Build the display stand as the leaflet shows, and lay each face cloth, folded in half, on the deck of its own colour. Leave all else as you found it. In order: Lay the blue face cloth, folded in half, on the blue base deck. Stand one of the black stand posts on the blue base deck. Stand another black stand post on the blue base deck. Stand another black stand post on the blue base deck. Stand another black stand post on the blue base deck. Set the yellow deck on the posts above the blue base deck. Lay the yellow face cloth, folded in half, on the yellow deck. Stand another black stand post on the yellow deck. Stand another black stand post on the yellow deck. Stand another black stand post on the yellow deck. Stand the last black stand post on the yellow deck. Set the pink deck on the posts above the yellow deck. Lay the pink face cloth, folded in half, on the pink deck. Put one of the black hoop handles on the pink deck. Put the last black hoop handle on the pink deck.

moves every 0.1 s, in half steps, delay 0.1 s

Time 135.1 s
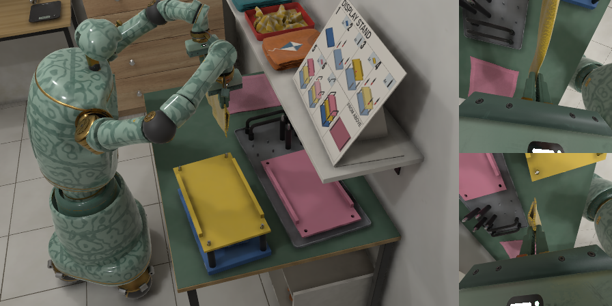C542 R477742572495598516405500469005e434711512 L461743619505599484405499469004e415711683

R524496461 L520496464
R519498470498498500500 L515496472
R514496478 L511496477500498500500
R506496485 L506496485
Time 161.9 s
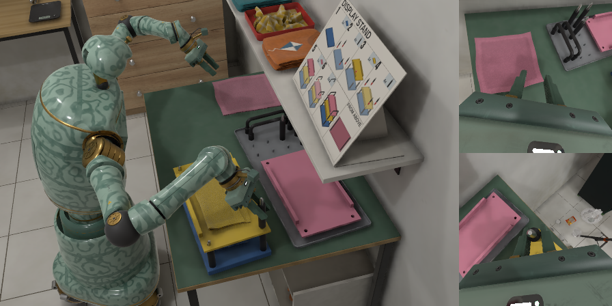C542 R505762474559578481470500405021e413739446 L466766659565575485478500403036e376739714

hold
R500502500
R500504500
R500506500
R498506498
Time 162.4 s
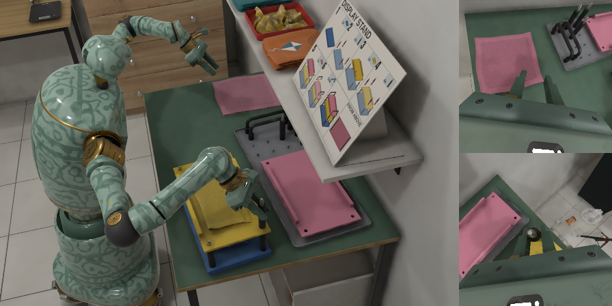C542 R505763474559578481470500405021e413739446 L466766659565575485478500403036e376739714

R498508498
R500508500
hold
R498502500
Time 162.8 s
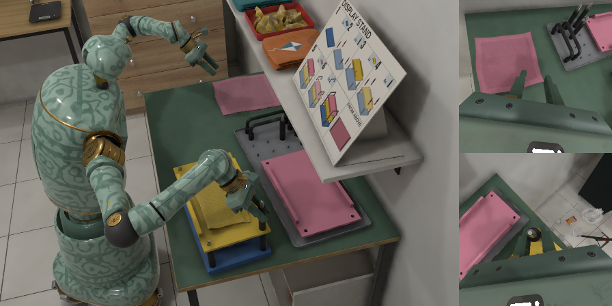C542 R505765474559579481470500405021e413740446 L466766659565575485478500403036e376739714

hold
hold
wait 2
R498500500502500500515
hold
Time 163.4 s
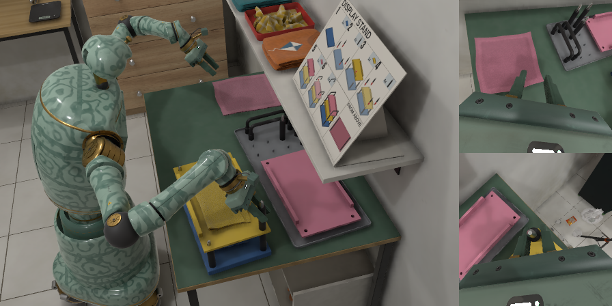C542 R505765474559578481470500405021e413740446 L466766659565575485478500403036e376739714

R500498500500500500500
hold
R498498500
hold
hold
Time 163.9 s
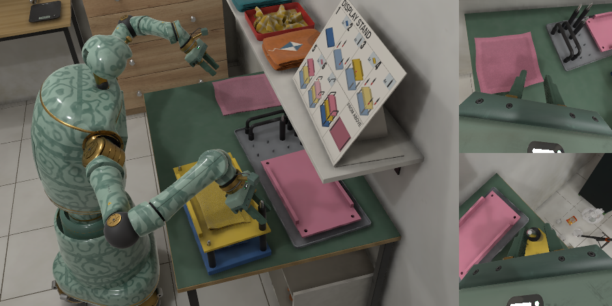C542 R505765474559578482470501405036e413740446 L466766659565575485478500403036e376739714

hold
R496494500
R492486501
R486476504
R481468506
